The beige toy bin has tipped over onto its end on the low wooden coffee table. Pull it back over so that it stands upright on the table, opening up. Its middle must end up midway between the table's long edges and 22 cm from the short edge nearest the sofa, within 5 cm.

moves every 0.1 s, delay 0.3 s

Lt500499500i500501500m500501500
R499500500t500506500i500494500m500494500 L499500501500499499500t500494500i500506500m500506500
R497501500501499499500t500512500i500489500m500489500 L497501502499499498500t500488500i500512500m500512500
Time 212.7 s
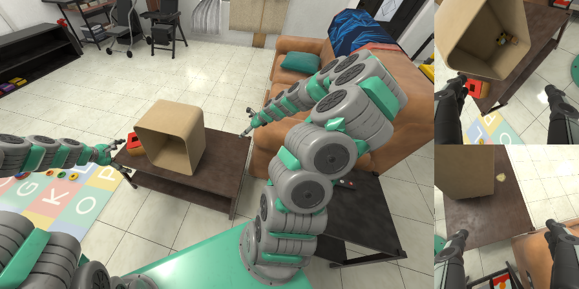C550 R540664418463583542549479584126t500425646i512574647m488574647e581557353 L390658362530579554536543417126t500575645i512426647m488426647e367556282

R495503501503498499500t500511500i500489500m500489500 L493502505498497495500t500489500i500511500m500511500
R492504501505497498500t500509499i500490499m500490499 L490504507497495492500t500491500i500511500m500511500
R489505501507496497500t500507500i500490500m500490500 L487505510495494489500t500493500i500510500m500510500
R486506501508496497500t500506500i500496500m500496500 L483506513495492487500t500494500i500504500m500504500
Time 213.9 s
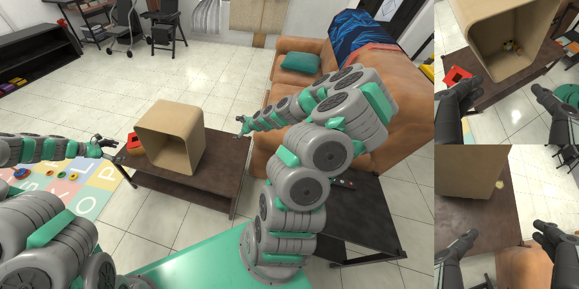C550 R527670420463574557534454582091t500444646i512552647m488552647e580568353 L376663373549571550567507426083t500552647i512452647m488452647e357569294

R482508501511493498500 L483509520495489485500
R483507501512494498500 L484509520495489485500
R484508500511493498500 L486510520494490484500
R483508500511493498500 L485509521495490484500
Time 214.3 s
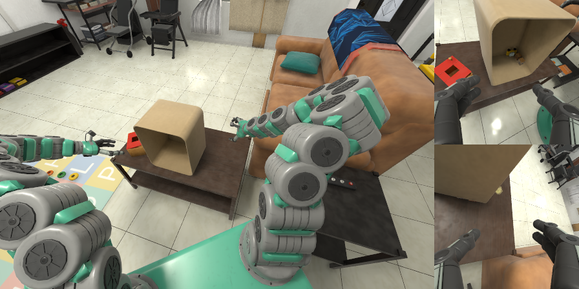C550 R520673421461567563524441577090t500446645i512553647m488553647e581577353 L368667381557564552575485436089t500554646i512448647m488448647e355579303

R482509500512493498500 L487510522495489484500
R482508500512493498500e499528504 L488511522495489484500
R482508499512492499500e498525506 L490510523495489484500
R482508499512492499500e497525507 L491511524495489484500
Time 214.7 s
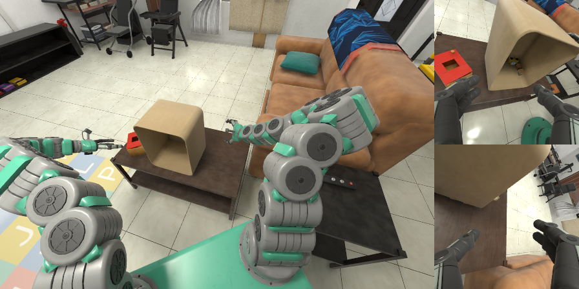C550 R513676421456557570514428568090t500446645i512553647m488553647e582589354 L362670390563554556578462450089t500554646i512447647m488447647e353593313

R482508499512492499500 L492511524496489484500
R482508498513493499500 L494510525496489483500
R482508498514493500500 L497512525496489483500
R481508497514492500500 L498510527496489484500
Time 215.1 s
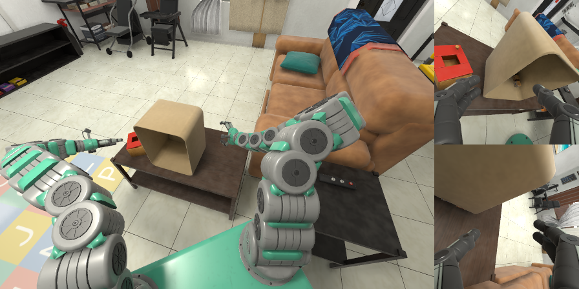C550 R505679421449546573506417556090t500446645i512553647m488553647e581599356 L358674400565544562573441465089t500554646i512447647m488447647e351607319

R481510497513492500500 L501512528496489484500
R482508498514492500500 L505512530496489484500
R482509497515492500500 L509512531496490483500
R482509495516492500500 L512513531496489483500
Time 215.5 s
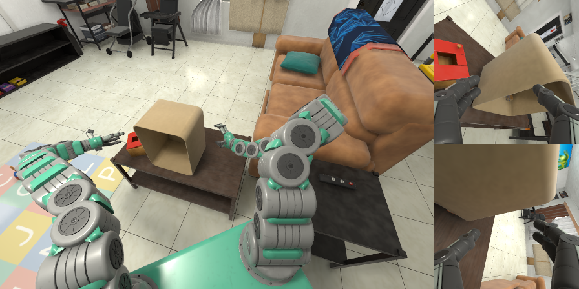C550 R497682420441531575500408539090t500446645i512553647m488553647e578610361 L357678411565533569561423480089t500554646i512447647m488447647e348620323

R481509494516492501500 L516514532496489484500
R482510493515493502500 L520512534496490484500
R483509494516493502500 L524512534497491484500
R485509494515494502500 L526513532497491486500
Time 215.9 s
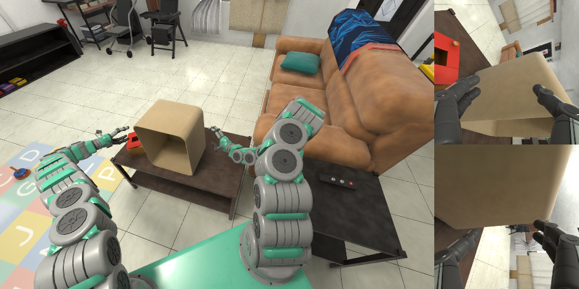C550 R489685419432515572497402518090t500446645i512553647m488553647e571619369 L361683424561522576542410492089t500554646i512447647m488447647e350633328

R486507494513495502500 L527512527497492488500
R489507494511496501500 L524509523498493490500
R492504496508497501500 L518506517498495493500
R495502497505498501500 L512503511499497496500
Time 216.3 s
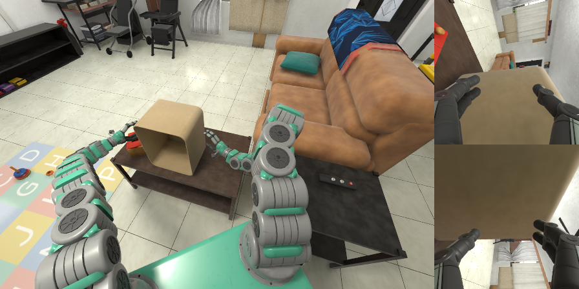C550 R482689416425499566499400497090t500446645i512553647m488553647e563632375 L371688438556512582522402500089t500554646i512447647m488447647e358643335

R498501499503499501500 L507501506500499498500
L503501503
hold
hold
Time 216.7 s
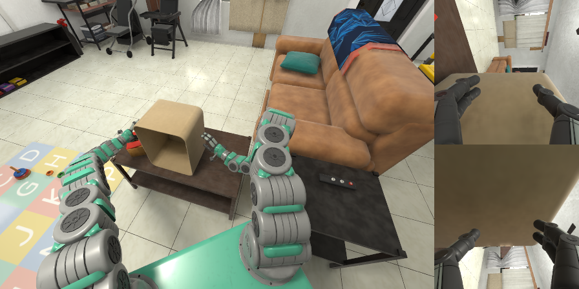C550 R479690414422491562501401486090t500446645i512553647m488553647e558639378 L378690444552509585512401503089t500554646i512447647m488447647e364646339

R499501500 L501500499
R492500501 L507500497
R485499503 L513499495
R481499503499501500500 L516497494
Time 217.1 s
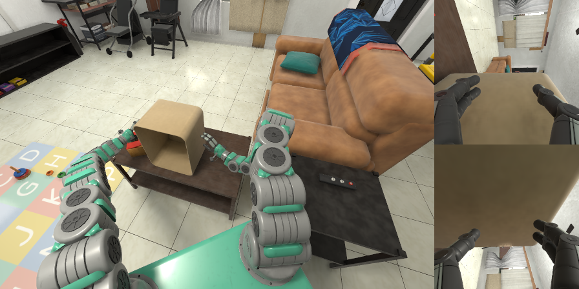C550 R479690414422490562501401485090t500446645i512553647m488553647e558640378 L378690445552509585512401503089t500554646i512447647m488447647e365647340

R481499503 L516499493499500500500
R485499503 L513500495
R490500503 L510500497
R492500503 L508499498
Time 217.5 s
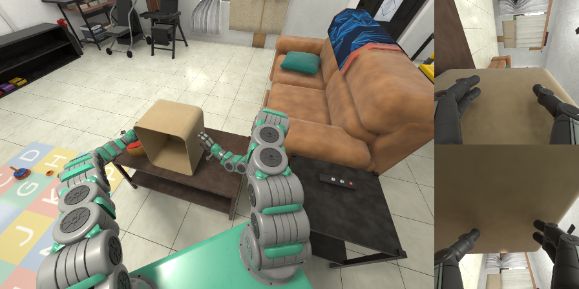C550 R473690415423490563501401486090t500446645i512553647m488553647e552639379 L383690443552509585512401503089t500554646i512447647m488447647e367642341

R491500503 L510500497
R489500503i500499500 L512500497
R488500503t500500501 L513501497t500503500
R486499504 L514502497m500502500
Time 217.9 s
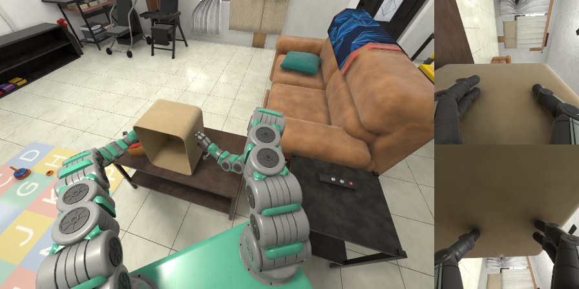C550 R470690416423491563501401487091t500446645i512554646m488553647e547638379 L386689441551509586511401504088t500552646i512447647m488446647e369638341

R485499505i500497501 L516502497t500504499
R484499505 L517502497
R484500505i500496501 L518501497
L516501498t500503500m500502500
